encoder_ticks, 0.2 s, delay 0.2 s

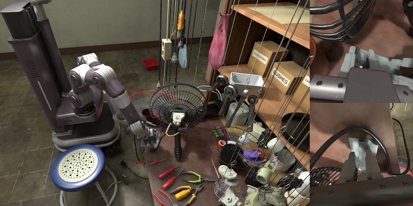R joints 45 21 42 86 49 36 -165, 415 -400 34, 37 26 -89, -92 23 -31, 22. L joints -68 62 16 57 98 -49 -57, 439 -317 46, 84 -10 -54, -12 -99 -1, 27. Torso joints 176. Camera 280 -1108 915, 16 75 -64, 98 -20 0
2556,2284,2528,3028,2601,2461,170,22,1270,2755,2228,2694,3161,1494,1400,27,176

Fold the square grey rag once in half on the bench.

2551,2293,2518,3018,2593,2466,186,22,1270,2755,2228,2694,3161,1494,1400,27,176
